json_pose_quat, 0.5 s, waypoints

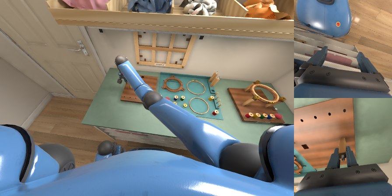R 648 147 930, 17 -3 -98, 15 99 0, 23. L 161 212 737, 0 0 -100, 0 100 0, 94. Base. Camera 100 0 1525, 55 0 -84, 0 -100 0
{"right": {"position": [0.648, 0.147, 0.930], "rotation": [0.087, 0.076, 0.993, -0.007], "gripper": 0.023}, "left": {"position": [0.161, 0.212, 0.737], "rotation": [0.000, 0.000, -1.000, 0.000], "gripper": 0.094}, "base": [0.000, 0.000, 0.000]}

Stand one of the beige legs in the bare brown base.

{"right": {"position": [0.648, 0.148, 0.927], "gripper": 0.012}}
